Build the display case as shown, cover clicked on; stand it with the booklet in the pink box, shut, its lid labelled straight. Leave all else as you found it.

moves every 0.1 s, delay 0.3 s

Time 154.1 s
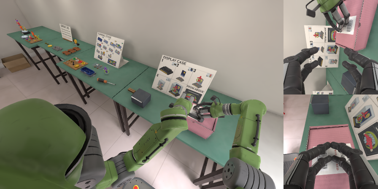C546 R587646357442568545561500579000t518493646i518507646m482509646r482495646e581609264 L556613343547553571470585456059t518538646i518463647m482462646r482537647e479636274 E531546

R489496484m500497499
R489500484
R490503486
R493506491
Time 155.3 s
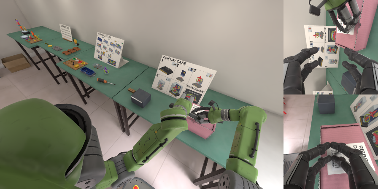C546 R581646348441568545561500580000t518493646i518506646m482508645r482496646e576614256 L556613343547553571470585456059t518538646i518463647m482462646r482537647e480636275 E531546

hold
L500499499
hold
Rr500503499 L499499499
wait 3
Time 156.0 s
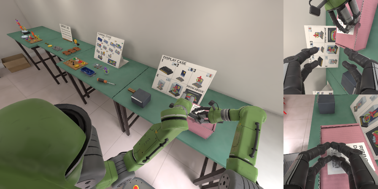C546 R581646348441568545561500580000t518493646i518506646m482508645r482495646e576614257 L556613343547553571470585456059t518538646i518463647m482462646r482537647e480636275 E531546

R499496499t500499499i500500499m500501500r500500499
R500486499t500485502i500514502m500514502r500486502
R503473498501502500500t500471501i500530501m500527501r500470501
R507466494501504500500t500469501i500533501m500529501r500467501 L499499498
R517464487501508500500t500480499i500523499
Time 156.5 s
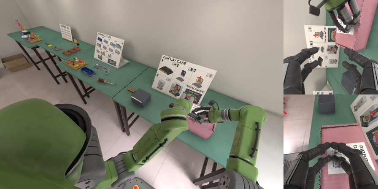C546 R581644348441568544561500579002t518490646i518508646m482511646r482493646e576613256 L556613343547553570470585456059t518538646i518463647m482462646r482537647e479636274 E531546

R529466481501511500500r500488499
R539475477501511500500t500499499i500503499r500496499
R545485475501510501500m500501500e514497487
R548493474501510501500t500501500e515499488
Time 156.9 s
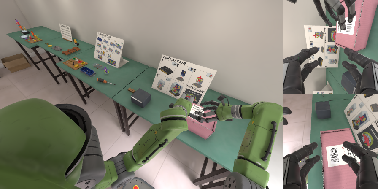C546 R589630344447567552569499572063t518460647i518539647m482538647r482462647e577608252 L556613342547553571470585456059t518538646i518463647m482462646r482537647e479636274 E531546

R547495474501509500500i500499500r500501500e515498489
R545494474501509500500m500499500e515496489
R541494476501508500500e515496491
R532495481500507500500t500501500i500499500e512496494
